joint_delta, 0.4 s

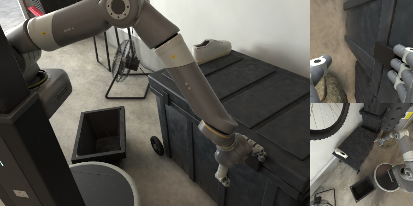R joints 87 67 -13 83 -100 -37 82, 78 -687 552, 30 -30 -91, 64 -64 42, 121, tips 0 -72 176, 30 71 178, 0 71 177, -30 71 178. Torso joints 611. Camera -567 -595 1273, 79 23 -57, 20 -97 -10

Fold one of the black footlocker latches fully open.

R502516504490505507491499t500500500i500499501m500499501r500500501
